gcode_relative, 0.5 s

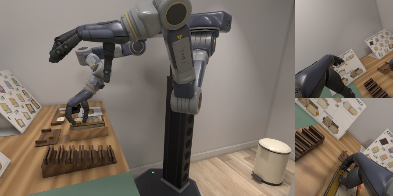R 503 -117 84, 0 0 -100, 94 -34 0, 25, tips 15 27 125, 23 67 125, 7 66 126, -10 41 65, -21 39 59. L 599 178 338, 20 -45 -87, -73 52 -44, 96, tips 15 12 123, 21 -106 124, 4 -106 125, -13 -107 122, -28 -104 102. Base. Camera 781 568 371, -69 -67 -25, -70 71 2

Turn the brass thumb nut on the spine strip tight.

T1 G91 G1 X-1.1 Y-0.8 Z0.4 A-0.2 B-0.2 C45.8 S24.7
T2 G91 G1 X-0.3 Y-1.0 Z0.3
